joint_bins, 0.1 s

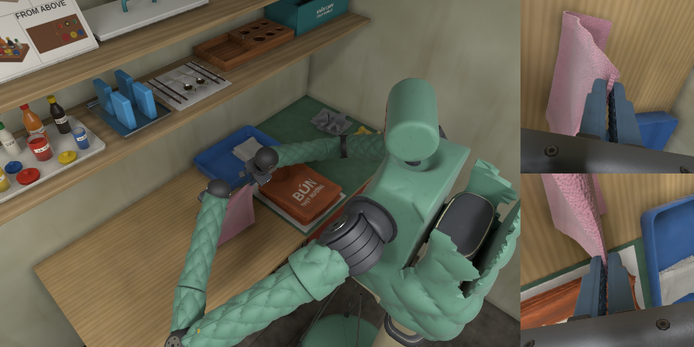R joints 46 26 -62 124 32 -110 -14, 640 -5 278, 41 -4 -91, 91 -8 41, 4. L joints 37 51 -47 129 44 -92 -36, 659 231 278, 40 -4 -92, 91 -7 40, 5. Torso joints 872. Base. Camera -99 831 1440, 45 -55 -71, -77 -64 0

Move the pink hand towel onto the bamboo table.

131 131 120 129 138 132 137 2 124 130 127 130 131 126 129 9 128 128 128 128
